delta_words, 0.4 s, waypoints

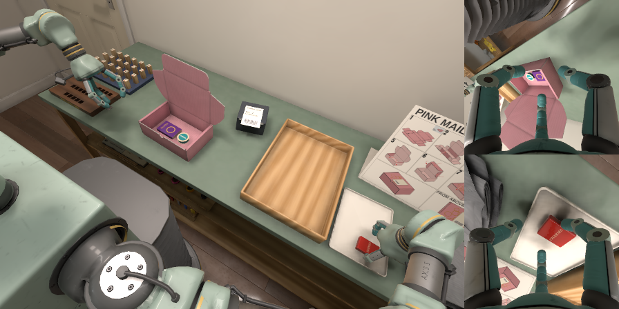R 485 642 153, 21 97 11, -83 12 55, 71, tips 0 -43 146, 38 22 147, -38 22 147. L -390 519 605, 43 87 -25, -75 50 44, 62, tips 0 39 146, 34 -19 146, -34 -19 146. Base. Camera 680, 6 80 60, 100 -7 0

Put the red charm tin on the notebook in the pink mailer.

R left 17 up 20 away 7 tipnear 5 tipleft 9 open 1t500500500i500501500m500500500 L near 1 open 1t500500500i500500500m500500500 B500500500
